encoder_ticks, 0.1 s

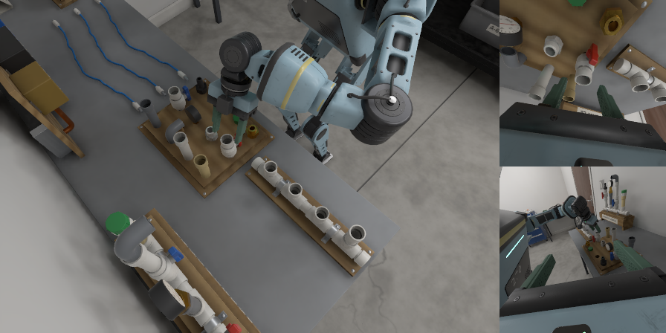R joints 54 42 17 127 -62 82 -22, 392 -231 1147, 20 96 -18, 98 -21 -1, 110. L joints 113 39 -79 109 -117 98 -94, 559 197 970, 41 15 -90, -35 94 0, 57. Torso joints 395. Base. Camera 754 592 1637, -24 -38 -89, -79 61 -5
2658,2520,2241,3490,1338,2978,1801,110,3334,2495,1152,3294,722,3166,982,57,395,0,0,2048

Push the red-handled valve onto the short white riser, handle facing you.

2658,2520,2241,3490,1338,2978,1801,110,3314,2496,1139,3287,699,3144,981,48,395,0,0,2048
